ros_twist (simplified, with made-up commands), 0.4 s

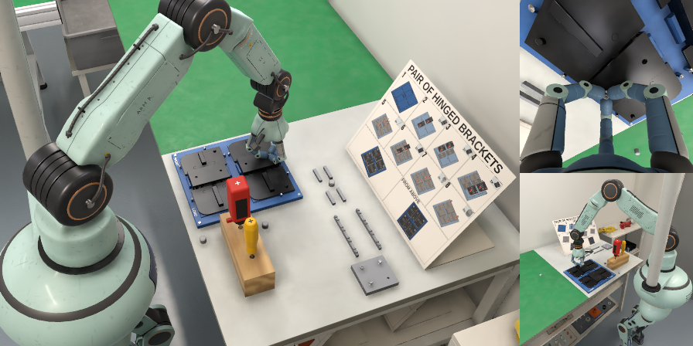R 464 219 833, -2 -2 -100, -25 97 -2, 6, tips 0 -11 132, 9 5 132, -10 5 132. Base. Camera 72 -754 1927, 24 63 -74, 93 -36 -1

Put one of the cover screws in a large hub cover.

twist: {linear: {x: 0.000, y: 0.000, z: 0.000}, angular: {x: 0.00, y: 0.00, z: 0.00}}
gripper: {position: 0.014}
thumb: {thumb_x: 0.000, thumb_y: -0.009, thumb_z: 0.001}
index: {index_x: 0.011, index_y: 0.007, index_z: 0.003}
middle: {middle_x: -0.011, middle_y: 0.006, middle_z: 0.002}
cmd_vel: {linear: {x: 0.000, y: 0.000}, angular: {z: 0.000}}
